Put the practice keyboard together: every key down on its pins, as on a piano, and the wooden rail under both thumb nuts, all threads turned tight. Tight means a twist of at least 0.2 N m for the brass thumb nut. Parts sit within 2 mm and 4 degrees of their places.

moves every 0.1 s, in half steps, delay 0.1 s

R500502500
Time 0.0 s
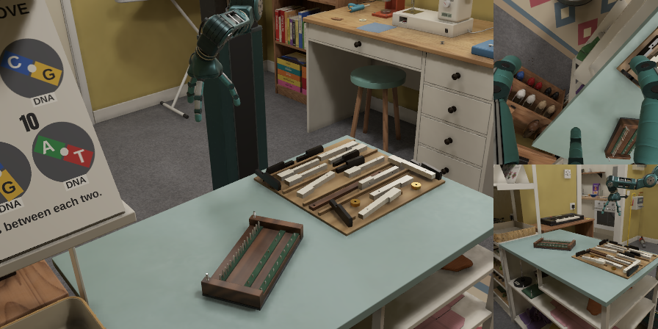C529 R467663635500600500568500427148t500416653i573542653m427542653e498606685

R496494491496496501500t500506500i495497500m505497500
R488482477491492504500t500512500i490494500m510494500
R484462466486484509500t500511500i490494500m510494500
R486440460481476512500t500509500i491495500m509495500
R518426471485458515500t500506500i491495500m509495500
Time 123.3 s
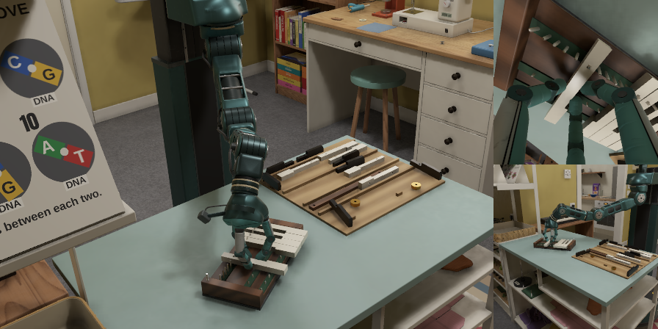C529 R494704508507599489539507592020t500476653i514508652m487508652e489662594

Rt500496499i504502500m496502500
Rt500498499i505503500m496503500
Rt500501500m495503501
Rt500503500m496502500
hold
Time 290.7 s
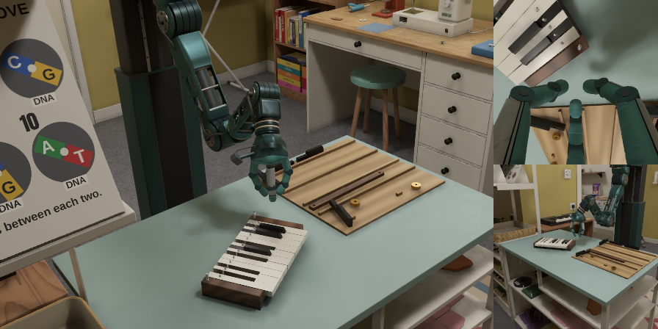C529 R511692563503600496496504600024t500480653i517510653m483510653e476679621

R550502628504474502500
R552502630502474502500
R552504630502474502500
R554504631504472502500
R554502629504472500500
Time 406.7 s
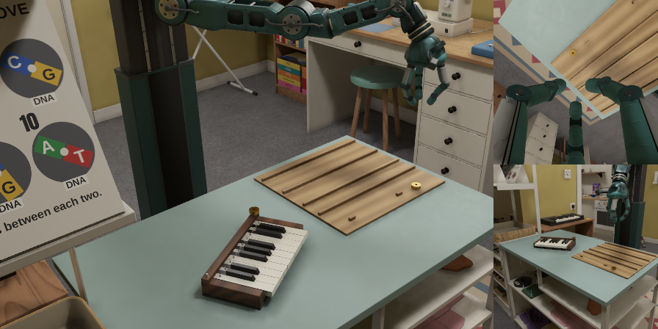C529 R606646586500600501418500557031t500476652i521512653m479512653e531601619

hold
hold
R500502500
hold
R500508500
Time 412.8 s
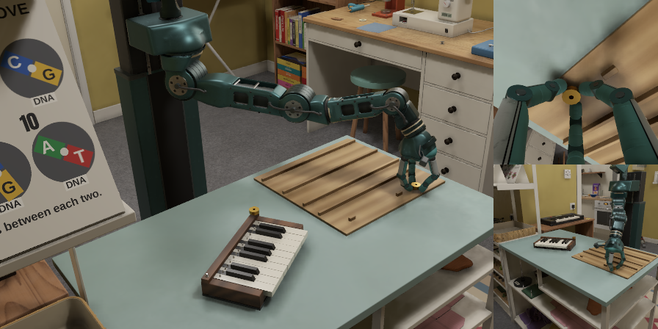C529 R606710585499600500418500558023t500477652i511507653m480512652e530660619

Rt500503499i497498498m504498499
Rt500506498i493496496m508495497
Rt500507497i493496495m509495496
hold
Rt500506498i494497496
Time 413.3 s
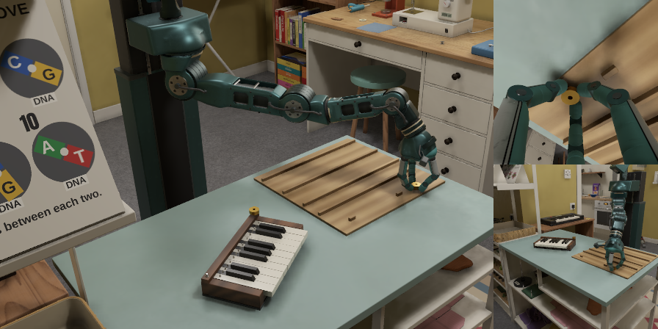C529 R606710585499600500418500558019t500478652i509505652m481511652e530660619

hold
hold
R500496500t500505498i496498498m506496497
R500490500t500504499i497498499m505497498
R500482500
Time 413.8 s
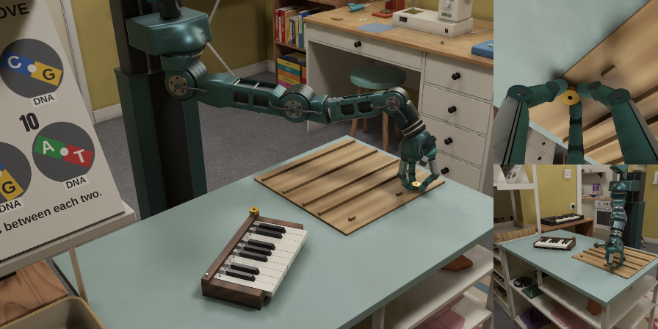C529 R606709585499600500418500558020t500478652i510506652m481511652e530659619

R500478500
R500468500t500504498
R498460500
R488446493500502500500
R475436482500506500500
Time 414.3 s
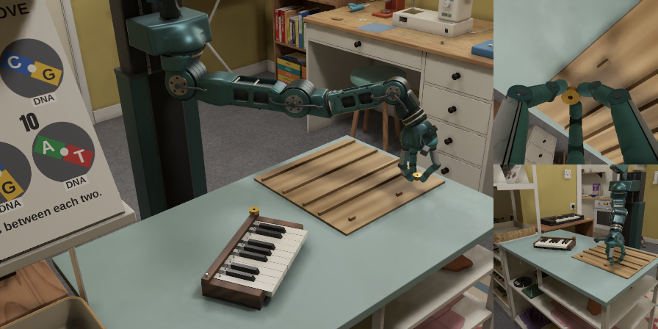C529 R605699585500600500419500558020t500478652i510506652m481511652e531656619

R449440464500512500500
R422450448500518500500t500505498i496497497m506496497
R401468434500520502500t500506498i495497497m507495497
R393482426502522502500
R388494423502524502500i495497497m508495496
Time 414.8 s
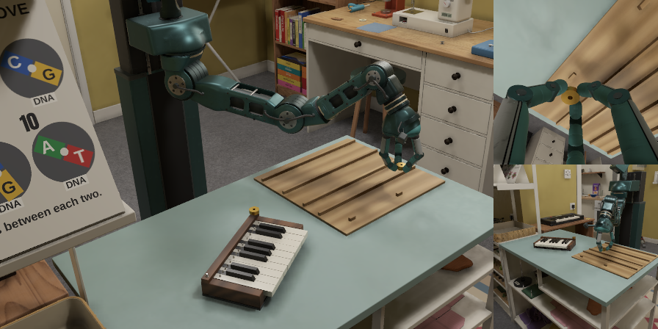C529 R586687572500600499428501570020t500478652i510506652m481511652e525667610

R388500423500526502500
R388502423500526502500
R388502423500526502500
R388502423502526502500
R388502423502526500500
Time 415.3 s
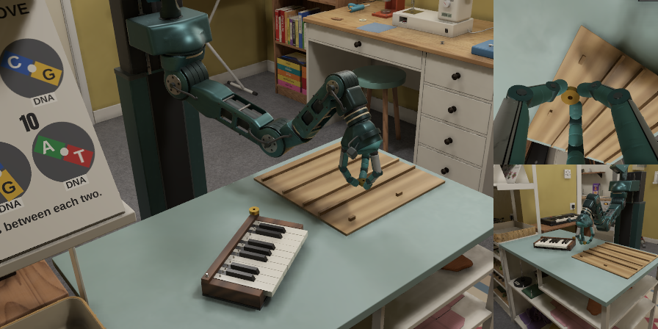C529 R557687552500600500446501584019t500478652i510506651m481511652e512677597

R390502423502526500500t500505498i497498499m506496498
R390502423500528500500t500504498i498499499m505497498
R389502425500528500500
R389502425500526500500
R390500423500526500500m505496498
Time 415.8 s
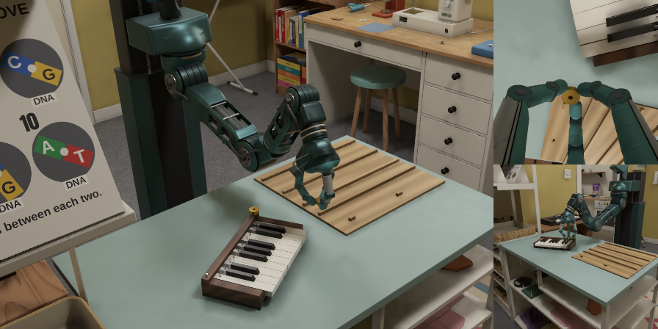C529 R529687533501600500467500595020t500478652i510506652m481511652e497680585

R392500423500526500500
R390500423500524500500
R390502423500524502500
R389502425498524502500
R391500425498522502500
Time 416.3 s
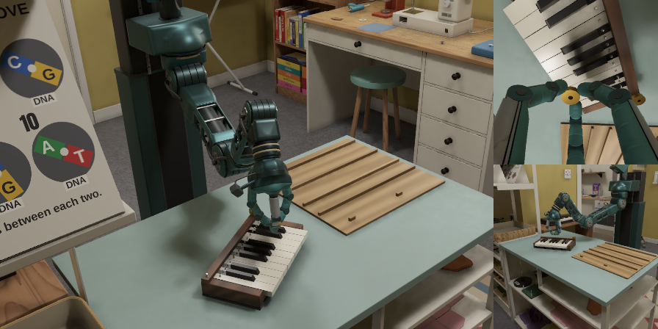C529 R500687513501600500489500599020t500478652i510506652m481511652e481676574

R391500427498522502500t500505498i496497498m507495497
R395500430500520502500i497498498m506496497
R405502436500518502500i496497498m507495497
R418504444498518502500t500506498m508495496
R439518459498514502500m508495496
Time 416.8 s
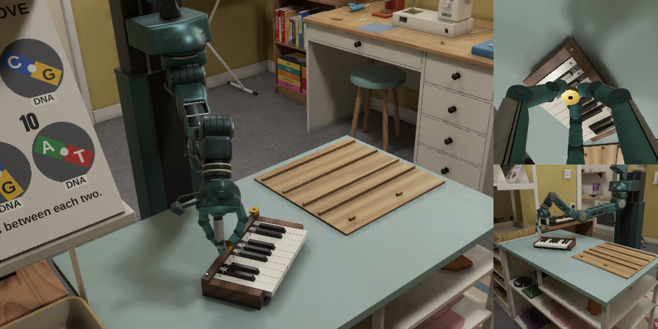C529 R475687496500600501506499600020t500478652i510506652m481511652e466666567

R460532473498510500500m508495496
R481540485i495497498
R494538494t500504499i497498499m505497498
R500526500
Rt500504498i498498498
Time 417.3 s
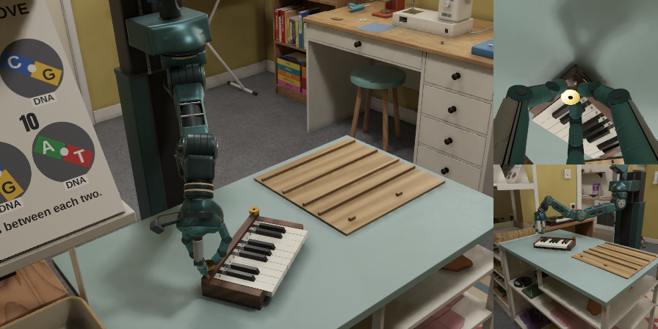C529 R469695492500600500511500599020t500478652i510506652m481511652e463668567

Rt500505498
hold
hold
R500504502
R496508504
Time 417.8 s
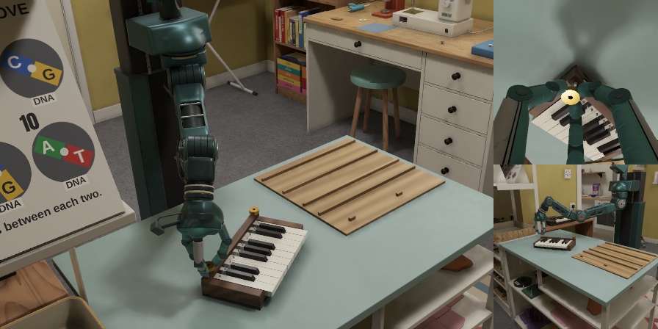C529 R469695492500600500511500599020t500478652i510506652m481511652e463669567

R494510506
R494508506
hold
hold
R500502502
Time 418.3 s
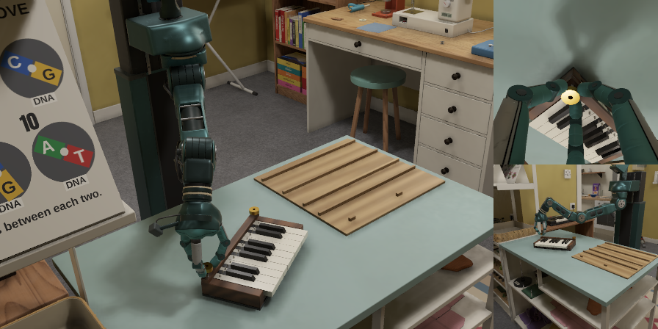C529 R468696493500600500511500599020t500478652i510506652m481511652e462671568

hold
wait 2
R500504500
R500506500
R500510500
R500508500
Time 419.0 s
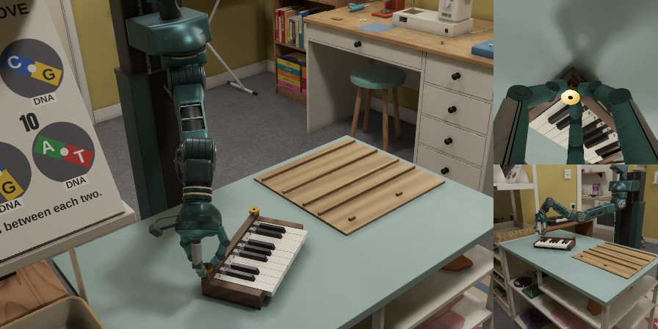C529 R468697493500600500511500599020t500478652i510506652m481511652e462672568

R500508500
hold
R500506500
R500506500
R500508500
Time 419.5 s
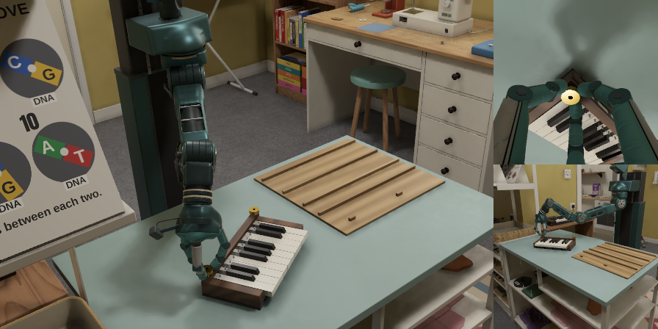C529 R468698493500600500511500599020t500478652i510506652m481511652e462672568

R502508500500504500500
R504506500500528500500
R506504502500554500500
R506504502500570500500t500505498i496497499m507496497
R506504502500574500500t500506497i496497498
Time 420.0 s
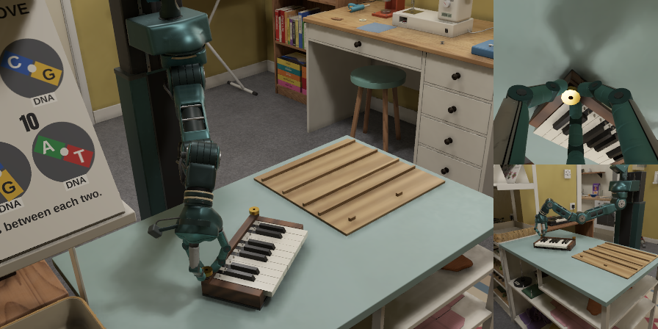C529 R468699493500600500535500594020t500478652i511506652m482511652e465670568

R506504500500574500500t500507497i495496497m508495496
R506504500500568502500
R504500500500544502500
R502498500
R502498498500504500500t500506498i496497498m507496497
